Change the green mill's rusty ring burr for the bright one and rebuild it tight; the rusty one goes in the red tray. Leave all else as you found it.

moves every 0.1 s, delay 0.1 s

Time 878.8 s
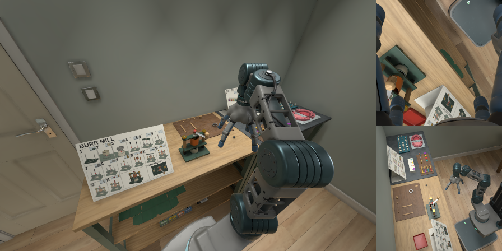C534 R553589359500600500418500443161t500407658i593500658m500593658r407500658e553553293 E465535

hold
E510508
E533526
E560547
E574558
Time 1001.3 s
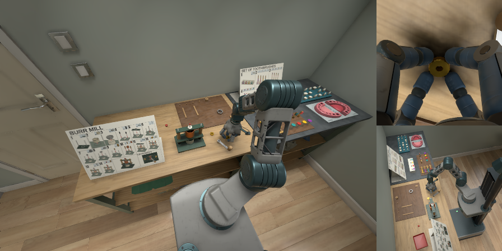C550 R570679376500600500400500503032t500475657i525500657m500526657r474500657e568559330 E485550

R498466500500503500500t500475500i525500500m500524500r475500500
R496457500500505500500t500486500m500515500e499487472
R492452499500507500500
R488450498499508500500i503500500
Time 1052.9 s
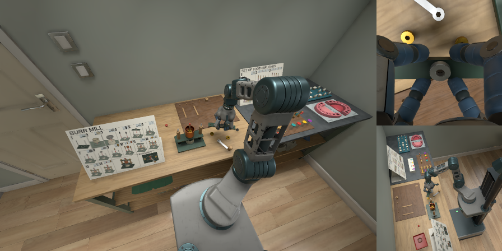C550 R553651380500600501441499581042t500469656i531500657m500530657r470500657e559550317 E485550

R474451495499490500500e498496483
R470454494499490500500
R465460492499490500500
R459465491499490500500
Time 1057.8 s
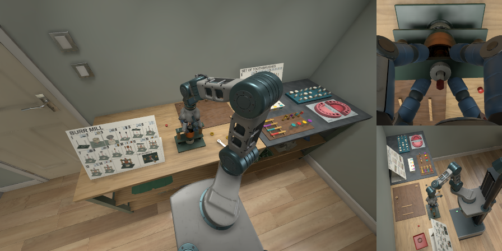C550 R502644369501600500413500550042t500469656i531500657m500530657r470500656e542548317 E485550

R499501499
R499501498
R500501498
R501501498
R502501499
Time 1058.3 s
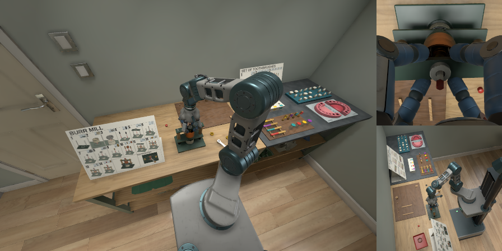C550 R502644368501600501413500549042t500469656i531500657m500530657r470500657e542548316 E485550

R502501500
R502501501
hold
R501502502
R500503501
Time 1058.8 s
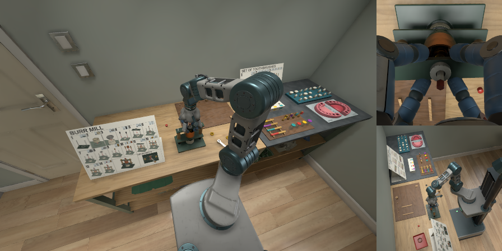C550 R503644369501600500413500549042t500469656i531500657m500530657r470500656e542548317 E485550

R500505500
hold
hold
R502503500
R503501500
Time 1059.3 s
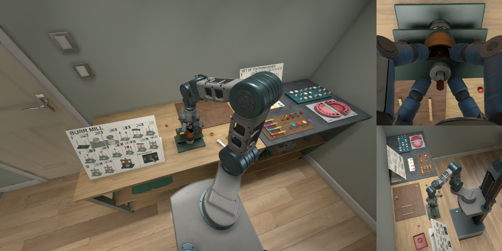C550 R502644369501600501413500549042t500469656i531500657m500530657r470500656e542548317 E485550

R502501501
R501501502
R499501502
R498501501
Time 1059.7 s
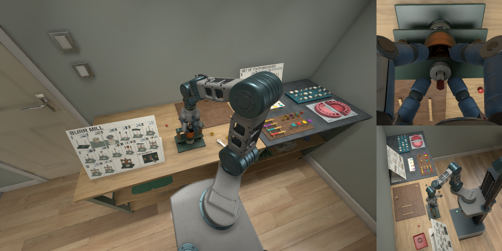C550 R502644369501600500413501550042t500469657i531500657m500530657r470500657e542548317 E485550

R498500499
R498500498
R500500498
R501499497
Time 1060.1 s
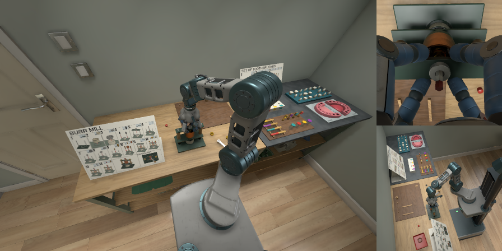C550 R502644368500600500413500550042t500469657i531500657m500530657r470500657e542548317 E485550

R502499498
R503500499
R504500500
R503500501
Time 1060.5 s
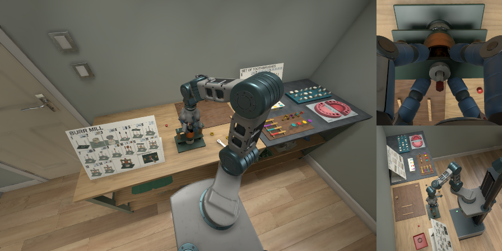C550 R503644368500600500413500549042t500469657i531500657m500530657r470500657e542548316 E485550

R501500502
hold
R500501501
R500502499
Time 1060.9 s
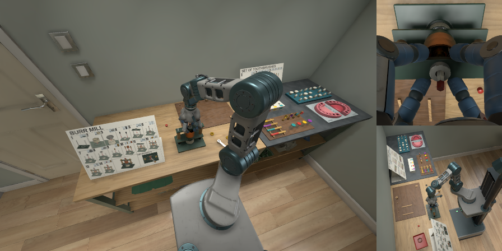C550 R502644369500600500413500549042t500469657i531500657m500530657r470500657e542548317 E485550

R500502499
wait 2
Rt500506498i489500496m500489495r511500496
R500500499t500499500i499500500m500499500r501500500
Rt500498500i502500500m500502500r498500500
R500498500t500496500i504500500m500504500r496500500
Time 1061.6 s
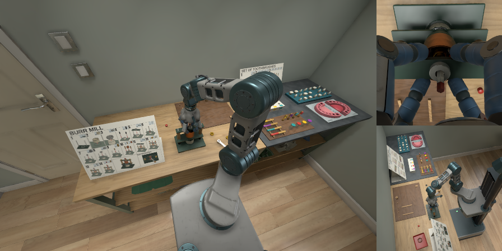C550 R502645368500600500413500550045t500467657i532500657m500532657r468500657e542548317 E485550

R500490500t500491500i510500500m500510500r490500500
R501480500t500489500i511500500m500511500r489500500
R505472501t500494500i507500500m500508500r493500500
R512470502i502500500m500503500e514500491
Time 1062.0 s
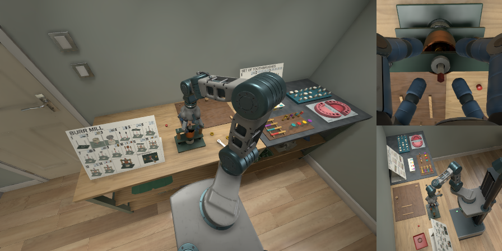C550 R503637368500600500413500550066t500457657i543500657m500542657r458500657e544548314 E485550

R528478504
R545489505
R553496506
R554499506
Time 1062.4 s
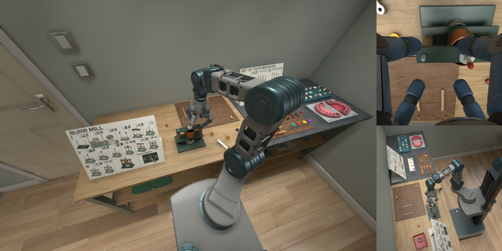C550 R519631370500600500413500550067t500457657i543500657m500543657r457500657e552547309 E485550

R554501506
R554502506
R553506506
R552511506
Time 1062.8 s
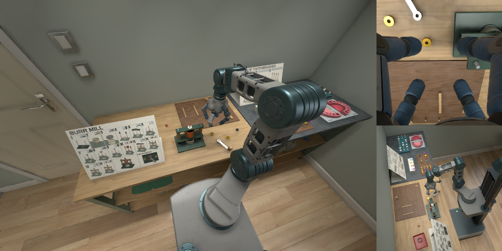C550 R539632373499600500413500550067t500457657i543500657m500543657r457500657e557547306 E485550

R549518506
R546525505
R540534504
R533541504
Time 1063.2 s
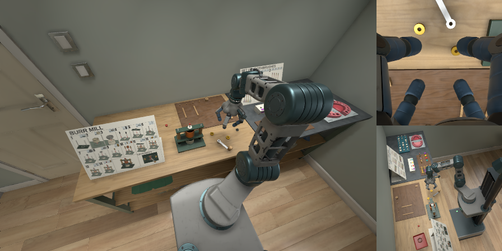C550 R562642375500600500413500550067t500457657i543500657m500543657r457500657e563549309 E485550

R523547503
R516550502
R509548501501499500500
R504540501
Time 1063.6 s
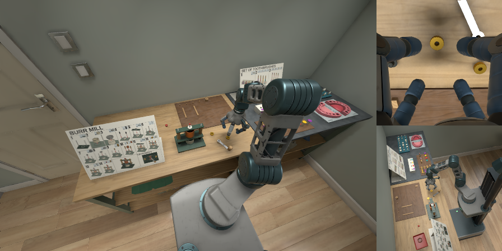C550 R570663376499600499413500549067t500457657i543500657m500543657r457500657e566552320 E485550

R500524500
hold
hold
hold
